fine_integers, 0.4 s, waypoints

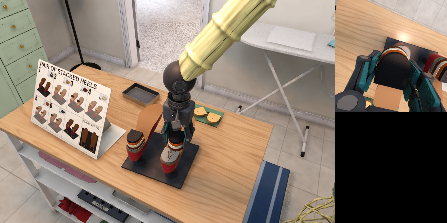R 673 -60 1089, 0 0 -100, 98 -19 1, 53. Base. Camera 582 482 1693, 16 -73 -67, -98 -21 -1
67333,-6040,108864,24227,19901,8,5279,0,0,0

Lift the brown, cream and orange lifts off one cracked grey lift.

58582,-2618,99915,24236,19916,-36,4690,19,0,-1
